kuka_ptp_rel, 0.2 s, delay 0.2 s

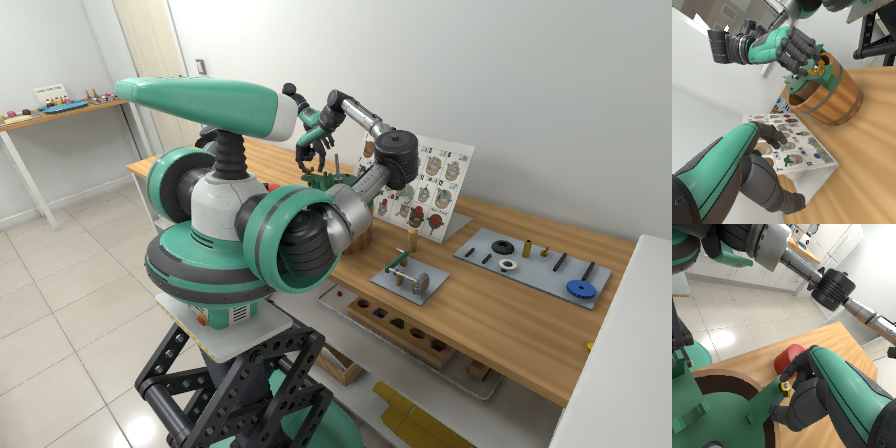R joints 116 5 -85 71 130 -77 -54, 444 156 225, -1 1 -100, -52 85 2, 20, tips 15 21 124, 16 68 125, 7 43 74, -9 40 66, -21 39 59. L joints 108 46 -78 48 135 -95 -100, 627 283 223, 23 -29 -93, 27 94 -22, 76, tips 16 -1 124, 24 -93 126, 6 -92 125, -10 -40 66, -21 -39 60. Torso joints 154. Base. Camera -267 -661 669, 60 61 -52, 68 -73 -9

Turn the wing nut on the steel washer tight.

R: PTP_REL {A1 -0.16, A2 -1.04, A3 -0.21, A4 -3.34, A5 0.30, A6 -1.15, A7 -1.50}
R: GRIP(24.4)
R: SET_index({index_x -0.6, index_y 1.8, index_z 0.3})
L: PTP_REL {A1 0.02, A2 0.02, A3 -0.01, A4 0.16, A5 -0.02, A6 0.08, A7 0.11}
L: GRIP(76.1)
